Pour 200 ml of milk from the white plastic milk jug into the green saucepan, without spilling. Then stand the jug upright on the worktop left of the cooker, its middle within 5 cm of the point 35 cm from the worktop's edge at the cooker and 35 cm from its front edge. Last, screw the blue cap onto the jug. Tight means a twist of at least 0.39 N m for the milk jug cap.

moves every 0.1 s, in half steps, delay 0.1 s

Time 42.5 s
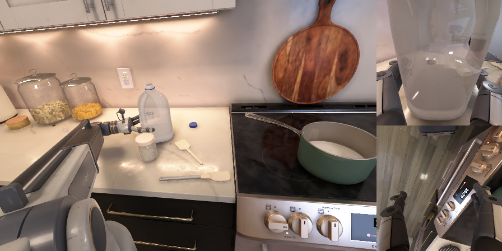C531 R608581283500600500466500594126t500425646i512574647m488574647e589525269 L451603437599501517517499401123t500572645i512433646m488432645e399595404

Lt500510496i500487497m500487497
Lt500512494i500484495m500487496
Lt500511493i500490496m500492497
Lt500503498i500497498
Lt500499501
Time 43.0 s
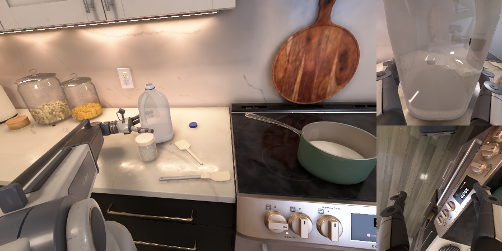C531 R608581283500600500466500594126t500425646i512574647m488574647e589525269 L452602437599501517517500401126t500584640i512418643m488418642e400594404

Lt500497502m500501500
hold
hold
hold
hold
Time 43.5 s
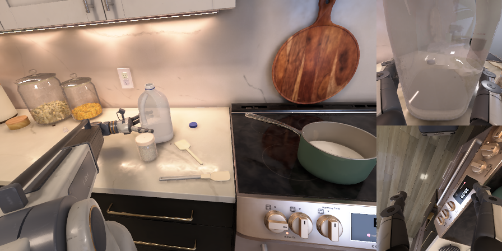C531 R608581283500600500466500594126t500425646i512574647m488574647e589525269 L452603437599501517517500401126t500583641i512419642m488419642e400595404

L499490496
L499480496
L497464497
L494450496501500504500
L492436497500500506500
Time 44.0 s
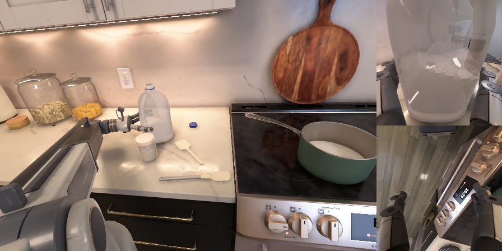C531 R608581283500600500466500594126t500425646i512574647m488574647e589525269 L451599437599501517517500401126t500583641i512419642m488419642e399591403

L494430496498500507500
L494424496499498509500
L494420496498496511500
L494414496497494519500
L496410495494492524500
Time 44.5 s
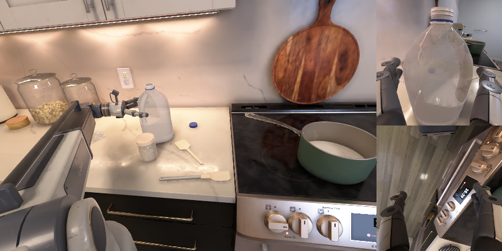C531 R608581283500600500466500594126t500425646i512574647m488574647e589525269 L449581436598509518518500402126t500583641i512419642m488419642e398571402

L498406494492490529500
L500404496493490531500
L501412497495490530500
L501426497495490526500
L500446496497494519500
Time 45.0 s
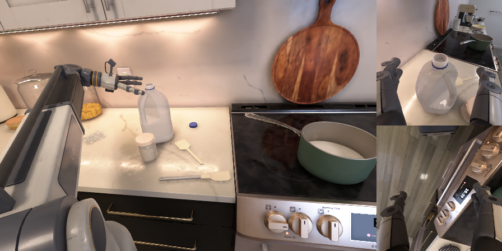C531 R608581283500600500466500594126t500425646i512574647m488574647e589525269 L449558436590536525527500404126t500583641i512419642m488419642e402538397

L499464496496496512500
L499482498
hold
hold
hold
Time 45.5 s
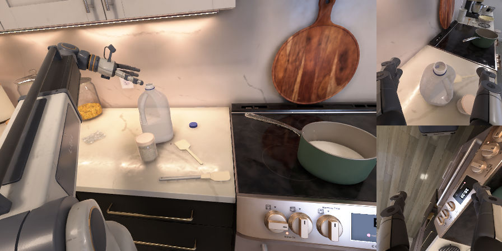C531 R608581283500600500466500594126t500425646i512574647m488574647e589525269 L449550436585546527530500405126t500583641i512419642m488419642e405527396

hold
hold
hold
hold
Lt500498502i500502502m500502502
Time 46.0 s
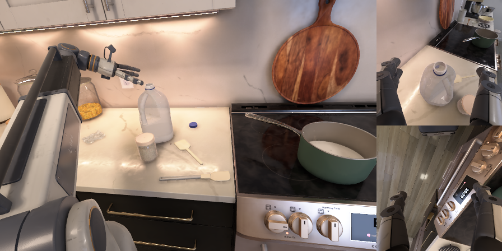C531 R608581283500600500466500594126t500425646i512574647m488574647e589525269 L449550436585545527530500405126t500583641i512419642m488419642e405527396

Lt500495503i500504503m500504503
Lt500493504i500506504m500506504
Li500506503m500506503
Lm500504502
hold
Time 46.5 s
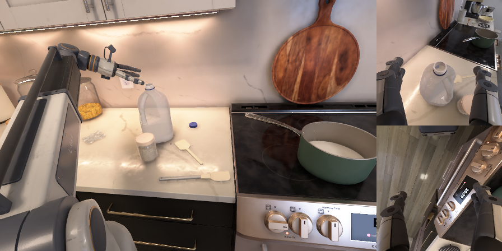C531 R608581283500600500466500594126t500425646i512574647m488574647e589525269 L449550436585545527530500405126t500577644i512424646m488424645e405527396

hold
hold
L510496498499496503500t500491500i500509500m500509500
L520496503498494505500t500488500i500513500m500513500
L537498507495488510500t500489500i500512500m500512500
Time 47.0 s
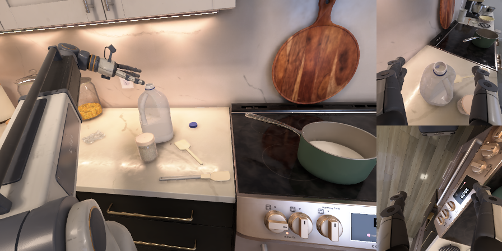C531 R608581283500600500466500594126t500425646i512574647m488574647e589525269 L449550436584546528531500405126t500574646i512427647m488427647e406527396

L550500513495484515500t500491500i500511500m500511500
L564504516492480518500t500493500i500512500m500512500
L573510521491476521500t500494500i500512500m500512500
L574516525489474521500t500494500i500511500m500512500
L570524526487474522500t500493500i500512500m500512500
